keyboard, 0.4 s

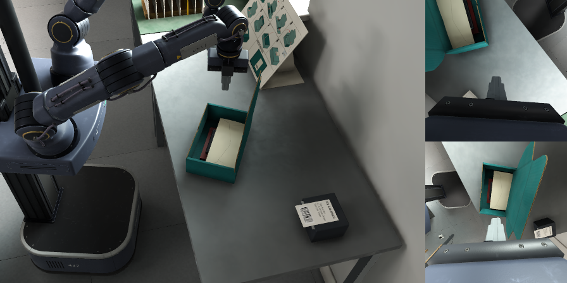R 79 938 976, 0 100 0, 100 0 -3, 0. L 42 1076 1277, 0 99 -16, -84 8 54, 0. Base. Camera 2037, 3 78 63, 100 -4 0

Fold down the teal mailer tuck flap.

R> a1 w1 B 73 67 -9.3
